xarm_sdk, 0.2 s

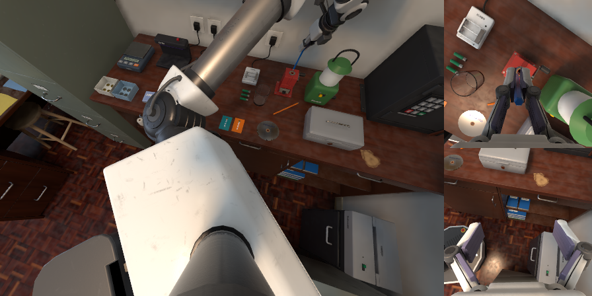R 508 -329 321, 46 62 -63, 83 -55 7, 96. L 707 451 258, 11 42 -90, 97 -25 0, 6. Camera 83 47 707, 17 32 -93, 88 -47 0
right.set_servo_cartesian([507.5, -328.8, 320.9, 173.6, -50.7, 61.7])
right.set_gripper_position(850)
left.set_servo_cartesian([706.6, 451.4, 258.3, 179.8, -25.7, 75.5])
left.set_gripper_position(52)

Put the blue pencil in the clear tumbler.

right.set_servo_cartesian([507.8, -328.5, 320.9, 173.5, -50.6, 61.8])
left.set_servo_cartesian([673.0, 454.6, 264.8, 179.2, -23.6, 69.8])
left.set_gripper_position(0)
